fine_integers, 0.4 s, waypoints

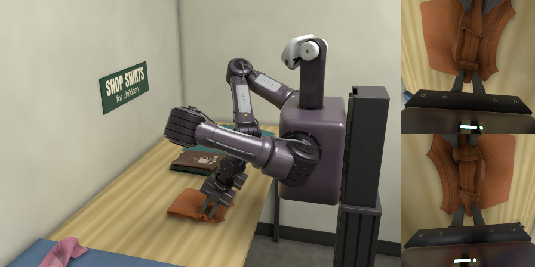R 365 -78 817, 44 -2 -90, 90 -5 44, 20. L 376 55 818, 44 -2 -90, -90 5 -44, 19. Base. Camera 2 1158 1539, 31 -89 -35, -95 -32 -4
36485,-7753,81721,20163,19125,4476,1997,37596,5469,81800,-19151,20301,-4665,1944,0,0,0

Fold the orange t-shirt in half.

35995,-7745,81476,21348,20445,2599,2795,37003,5565,81550,-20265,21499,-2640,2845,1,4,0
